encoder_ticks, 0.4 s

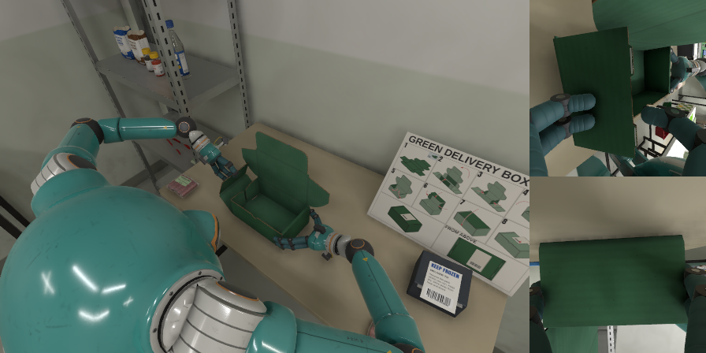R joints 39 56 -51 95 -44 42 -2, 421 -85 828, 6 94 -34, -100 6 0, 126, tips 0 -85 139, 12 72 147, -12 74 145. L joints 46 74 -45 112 -69 50 -67, 425 164 902, 9 -72 -68, -17 -69 71, 46, tips 0 32 129, 12 -30 131, -12 -31 130. Torso joints 470. Base. Camera -14 -390 1573, 53 49 -70, 63 -78 -7
2496,2691,1465,3132,1549,2525,2028,126,0,-85,139,12,72,147,-12,74,145,2576,2890,1541,3317,1268,2614,1280,46,0,32,129,12,-30,131,-12,-31,130,470,0,0,2048

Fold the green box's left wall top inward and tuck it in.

2495,2690,1466,3133,1548,2521,2027,125,0,-61,148,12,47,153,-12,60,150,2617,2839,1517,3361,1201,2571,1380,45,0,32,130,12,-31,131,-12,-30,131,470,0,0,2048
